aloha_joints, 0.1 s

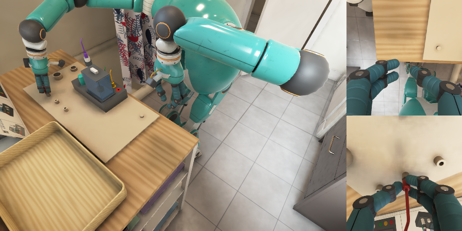R joints 115 56 -82 78 87 -80 -28, 656 -186 889, 23 -6 -97, 24 97 0, 3, tips 0 -10 145, 12 10 146, -12 10 147. L joints 127 95 -74 127 -62 97 -15, 375 263 1015, -1 0 -100, 22 -98 0, 17, tips 0 18 146, 12 -16 147, -12 -16 146. Torso joints 386. Base. Camera 646 604 1451, -43 -49 -76, -78 62 4
[2.224, 1.665, -1.284, 2.214, -1.080, 1.696, -0.270, 0.13, 0.000, 0.018, 0.146, 0.012, -0.016, 0.147, -0.012, -0.016, 0.146, 2.007, 0.971, -1.426, 1.353, 1.512, -1.399, -0.489, 0.02, 0.000, -0.010, 0.145, 0.012, 0.010, 0.146, -0.012, 0.010, 0.147, 0.386, 0.000, 0.000, 0.000]

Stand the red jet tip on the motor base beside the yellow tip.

[2.224, 1.666, -1.284, 2.214, -1.080, 1.696, -0.270, 0.14, 0.000, 0.018, 0.146, 0.012, -0.016, 0.147, -0.012, -0.017, 0.146, 2.052, 0.986, -1.399, 1.367, 1.537, -1.460, -0.495, 0.00, 0.000, -0.004, 0.142, 0.012, 0.005, 0.145, -0.012, 0.004, 0.145, 0.386, 0.000, 0.000, 0.000]
